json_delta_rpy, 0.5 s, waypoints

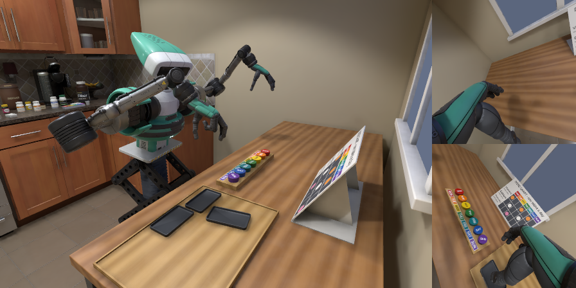R 417 -205 212, 0 0 -100, 93 38 0, 70, tips 15 4 125, 24 89 126, 6 90 126, -10 40 66, -21 39 60. L 430 421 309, 1 0 -100, -91 -42 -1, 96, tips 15 12 123, 21 -106 124, 4 -106 125, -13 -107 122, -28 -104 102. Base. Camera 776 -893 464, -41 85 -34, 90 43 0

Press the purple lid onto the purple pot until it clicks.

{"right": {"position": {"x": -1.8, "y": -2.7, "z": 3.5}, "rotation": {"roll": -0.1, "pitch": 0.3, "yaw": 0.0}, "grip": 0.74, "thumb": {"thumb_x": 0.1, "thumb_y": -0.5, "thumb_z": 0.2}, "index": {"index_x": 0.0, "index_y": 0.2, "index_z": 0.0}, "middle": {"middle_x": -0.1, "middle_y": 0.2, "middle_z": 0.2}, "ring": {"ring_x": 0.5, "ring_y": -0.3, "ring_z": -0.2}, "little": {"little_x": 0.3, "little_y": 0.0, "little_z": 0.1}}, "left": {"position": {"x": 0.4, "y": 0.0, "z": -0.3}, "rotation": {"roll": 0.0, "pitch": 0.0, "yaw": -0.7}}, "base": {"forward": 0.1, "left": -0.5, "turn_left": 0.0}}
